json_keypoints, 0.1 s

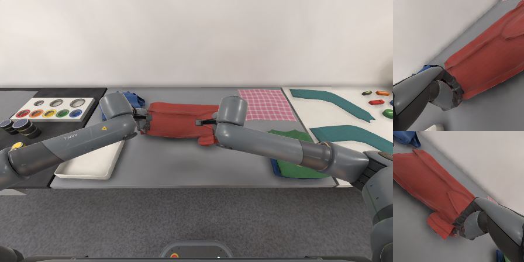R 519 -79 843, -10 -1 -100, 100 0 -10, 0, tips 15 40 124, 24 51 125, 6 52 125, -13 48 121. L 563 218 821, -9 0 -100, -100 0 9, 0, tips 16 -45 121, 24 -57 124, 6 -58 123, -13 -53 121. Base. Head 0 50. Camera 127 0 1333, 64 0 -77, 0 -100 0
{"right": {"points": [530.7, -78.1, 962.5, 509.1, -79.4, 844.1, 529.0, -79.4, 842.1], "thumb": [15.1, 40.0, 124.4], "index": [23.8, 51.2, 125.2], "middle": [5.6, 52.5, 125.2], "ring": [-12.6, 48.0, 121.4]}, "left": {"points": [573.7, 217.7, 940.5, 553.1, 218.1, 821.8, 573.0, 218.0, 820.1], "thumb": [16.0, -44.8, 121.4], "index": [24.4, -56.5, 124.2], "middle": [5.6, -57.9, 122.9], "ring": [-13.1, -53.3, 121.1]}, "base": [0.0, 0.0, 0.000], "head": [0.001, 0.872]}

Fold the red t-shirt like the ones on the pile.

{"right": {"points": [555.4, -79.1, 974.7, 527.6, -80.4, 857.6, 547.3, -80.3, 854.6], "thumb": [22.5, 78.9, 104.0], "index": [21.9, 28.7, 114.3], "middle": [5.6, 41.3, 119.8], "ring": [-12.2, 48.0, 121.4]}, "left": {"points": [590.3, 217.7, 947.7, 563.5, 218.1, 830.3, 583.3, 218.0, 827.5], "thumb": [21.3, -72.4, 106.4], "index": [22.9, -38.1, 115.8], "middle": [5.6, -51.3, 119.8], "ring": [-13.2, -53.2, 121.1]}}
